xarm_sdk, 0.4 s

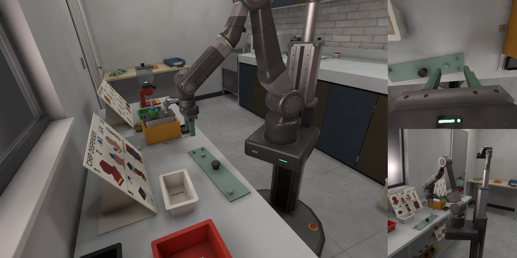R 348 -299 146, 0 0 -100, -48 -88 1, 54. Base. Camera 923 271 564, -65 -61 -45, -65 75 -9
arm.set_servo_cartesian([348.5, -299.4, 145.7, 179.7, -0.1, -28.8])
arm.set_gripper_position(420)
base.move(0.0, 0.0, 0.0)

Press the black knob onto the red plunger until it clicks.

arm.set_servo_cartesian([359.4, -208.3, 100.0, 180.0, 0.0, -28.7])
base.move(0.1, 0.2, 0.0)
